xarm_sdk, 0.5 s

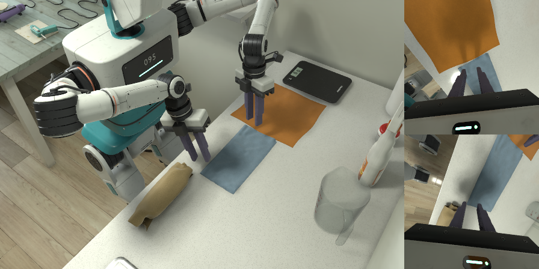R 397 -71 976, 30 7 -95, 90 31 31, 33. L 434 158 979, 14 -8 -99, 95 -26 16, 33. Base. Camera 864 -595 1837, -44 51 -74, 77 64 -3
right.set_servo_cartesian([397.0, -70.8, 976.0, 162.1, 1.7, 108.6])
right.set_gripper_position(219)
left.set_servo_cartesian([434.4, 158.3, 979.1, 170.9, 2.2, 74.3])
left.set_gripper_position(217)
base.move(0.0, 0.0, 0.0)

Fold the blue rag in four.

right.set_servo_cartesian([398.2, -66.4, 982.9, 165.5, 6.1, 124.7])
left.set_servo_cartesian([471.2, 154.2, 988.4, 179.1, 3.7, 58.3])
left.set_gripper_position(218)
base.move(-0.1, 0.0, 0.0)
